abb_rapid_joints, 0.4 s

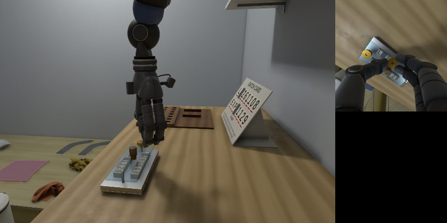R joints 88 117 -116 125 -66 -16 -123, 223 -691 899, 0 0 -100, -79 -61 0, 15, tips 0 -18 176, 15 19 178, -15 19 178. Torso joints 840. Base. Camera -298 -848 1122, 94 18 -27, 19 -98 -1
MoveAbsJ [87.5,117.5,-116.3,125.5,-65.6,-15.5,-123.4], vmax, fine, tool0;
g_MoveTo 14.8;
Set_thumb [0.0,-18.2,176.4];
Set_index [15.2,19.0,177.8];
Set_middle [-15.2,19.2,178.1];
Set_torso [839.8];
Set_base [0.0,0.0,0.0];

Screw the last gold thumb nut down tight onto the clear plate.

MoveAbsJ [83.6,126.8,-118.3,131.7,-61.5,-18.8,-158.5], vmax, fine, tool0;
g_MoveTo 0.4;
Set_thumb [0.0,-8.4,172.5];
Set_index [15.2,12.2,175.7];
Set_middle [-15.2,10.7,175.1];
Set_torso [842.4];
